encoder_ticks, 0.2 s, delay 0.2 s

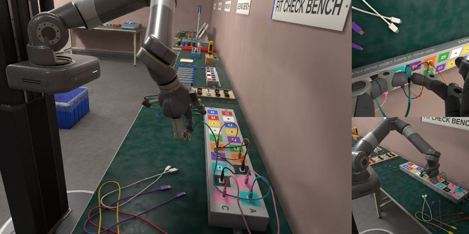R joints -36 64 -72 120 -54 -97 38, 574 -60 915, 30 36 -88, -3 93 37, 5, tips 0 -17 159, 30 95 176, 0 11 160, -30 95 176. Torso joints 786. Base. Camera 689 -799 1280, -20 90 -39, 97 24 6
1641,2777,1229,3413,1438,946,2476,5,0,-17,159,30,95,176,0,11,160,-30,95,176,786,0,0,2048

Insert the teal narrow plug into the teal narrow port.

1588,2868,1253,3433,1685,1062,2230,0,0,-6,151,30,95,176,0,-6,150,-30,95,176,787,0,0,2048
